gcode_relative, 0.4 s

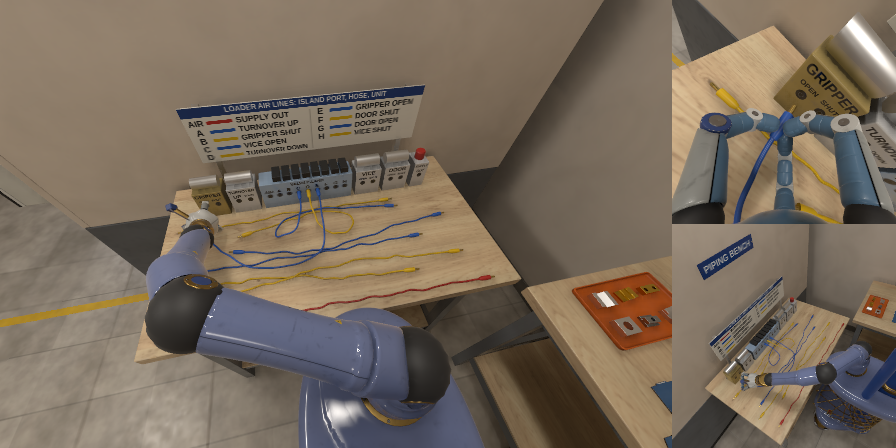R 623 448 67, 80 22 -55, 30 -95 4, 8, tips 0 -14 133, 7 4 129, -11 8 133. Base. Head -12 52. Camera 14 136 711, 60 -13 -79, -21 -98 0

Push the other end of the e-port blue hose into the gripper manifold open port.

G91 G1 X6.6 Y0.3 Z-6.2 A0.0 B0.6 C-0.2 S0.0
M100 (thumb) -0.5 -3.5 1.7
M100 (index) 5.4 3.1 3.4
M100 (middle) -3.7 1.4 4.1
